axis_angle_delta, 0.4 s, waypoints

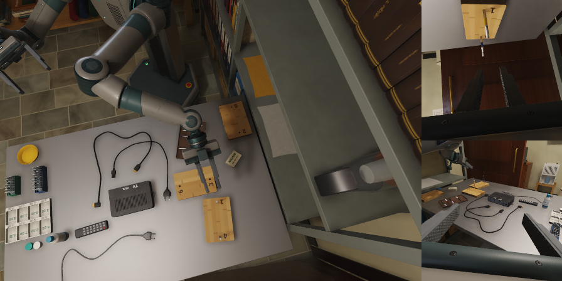R 570 -35 269, 25 94 -23, 95 -28 -13, 128. L 581 790 210, 57 65 -50, -75 66 1, 34. Base. Camera 652 823 1053, -25 -14 -96, -49 87 0

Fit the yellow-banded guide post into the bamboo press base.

done
